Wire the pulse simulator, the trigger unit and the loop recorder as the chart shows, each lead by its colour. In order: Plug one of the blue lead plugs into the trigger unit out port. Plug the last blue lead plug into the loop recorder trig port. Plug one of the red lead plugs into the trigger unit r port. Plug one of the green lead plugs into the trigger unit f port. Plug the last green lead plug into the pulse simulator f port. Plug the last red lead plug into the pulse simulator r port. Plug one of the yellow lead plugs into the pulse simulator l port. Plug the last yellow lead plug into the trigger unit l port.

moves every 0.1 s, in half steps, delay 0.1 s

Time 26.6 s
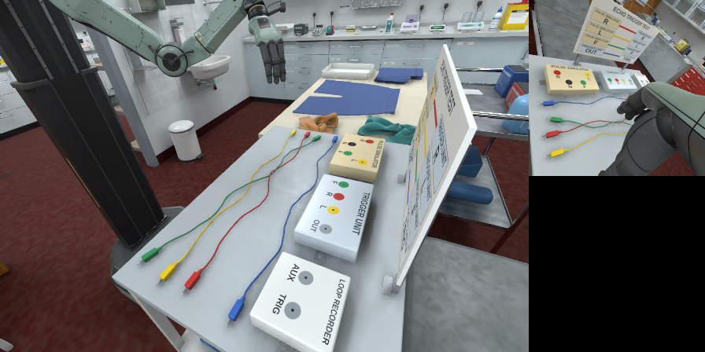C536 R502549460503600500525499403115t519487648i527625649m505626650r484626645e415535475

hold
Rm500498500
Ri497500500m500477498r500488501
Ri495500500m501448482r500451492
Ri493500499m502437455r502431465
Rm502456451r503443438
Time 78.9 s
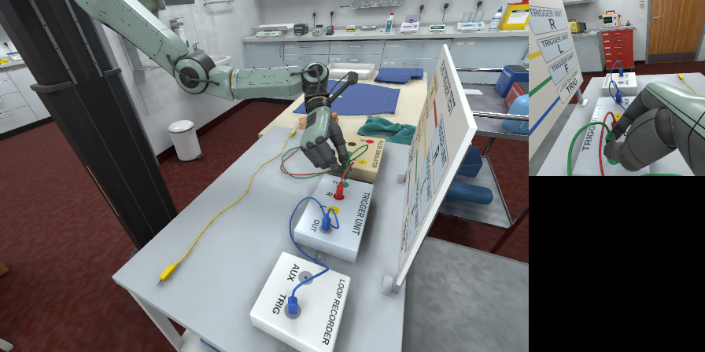C536 R539587369547577456435497424001t521542648i521570651m508554575r486552567e445539433

Rr500500501
R500504502
R500510504498496504500
R500512504
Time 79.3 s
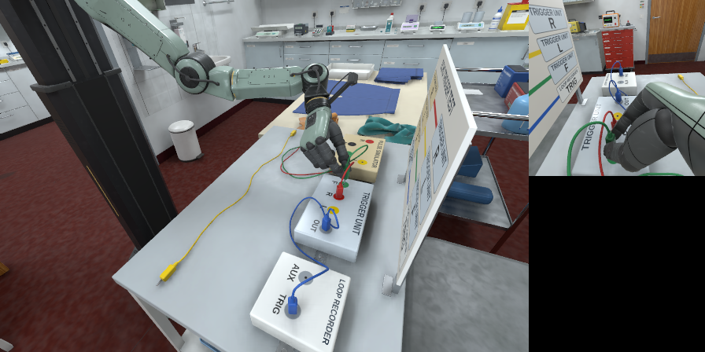C536 R538588369547577456436495423001t521542648i521569651m508554575r486552567e444539433

R500510504500498502500
R502510502
R502510500
R500508500
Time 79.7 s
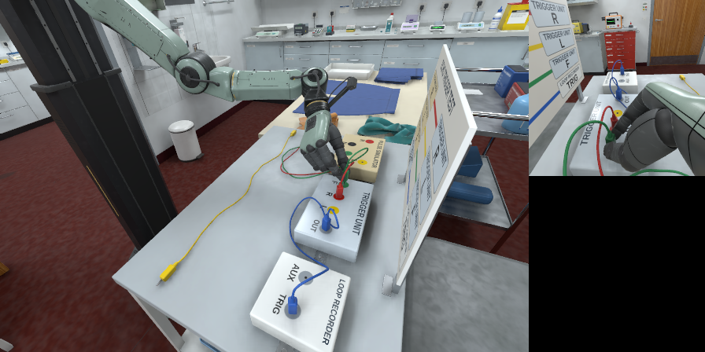C536 R539590369546577456437495423001t522542648i521569651m508554575r486552567e445538433

hold
Rt501516495i503483494
Rt501519494i503481493
Rt502521493i504478492
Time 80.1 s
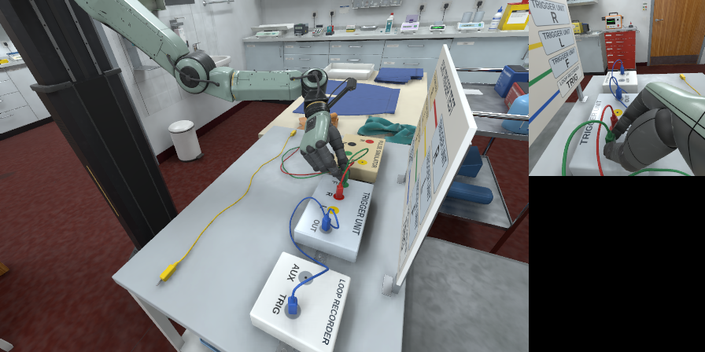C536 R538590369547577456437495423001t521542648i521569651m508554575r486552567e445538433

R500506500t503525490i505474489
R500510500t502527489i505471488
R500514500
R500518500
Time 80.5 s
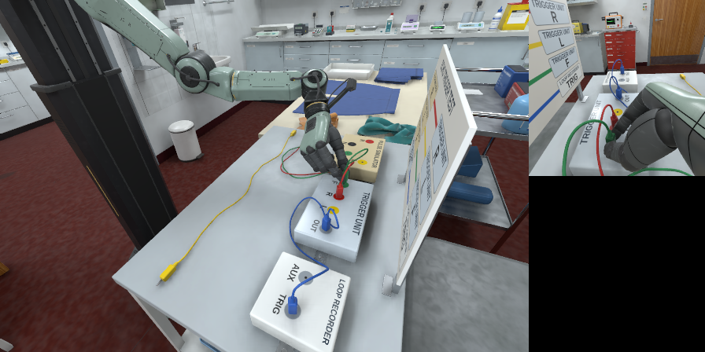C536 R538591370547577456437495423000t521543648i523569651m508554575r486552567e445538433

R500518500i504471487
R500520500
R500524500
R502528500
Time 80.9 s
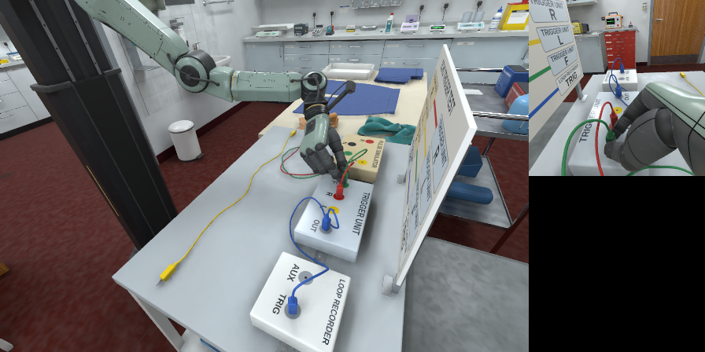C536 R538592370547577456436495423000t521543648i522570651m508554575r486552567e445538433

R502528500
hold
hold
R500508500
